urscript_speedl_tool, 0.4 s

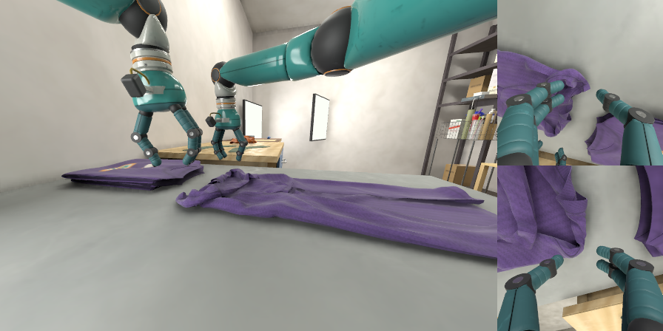R -61 81 548, 4 99 14, -86 -4 51, 49, tips 0 -34 146, 12 32 147, -12 33 147. L -150 51 321, 8 99 6, -100 8 1, 48, tips 0 33 146, 12 -32 147, -12 -32 147. Base. Head -26 12. Camera 164, 0 21 98, 100 0 0

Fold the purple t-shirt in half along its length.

speedl(in_tool([0.001, 0.017, 0.042, 0.04, -0.05, 0.09]), a=5) # right
rq_move(154) # right
set_thumb([0.000, 0.000, 0.000]) # right
set_index([0.000, 0.000, 0.000]) # right
set_middle([0.000, 0.000, 0.000]) # right
speedl(in_tool([-0.005, -0.032, 0.052, -0.01, 0.02, -0.44]), a=5) # left
rq_move(159) # left
set_thumb([0.000, 0.000, 0.000]) # left
set_index([0.000, 0.000, 0.000]) # left
set_middle([0.000, 0.000, 0.000]) # left
set_base([0.000, 0.000, 0.000])
set_head([0.00, 0.00])
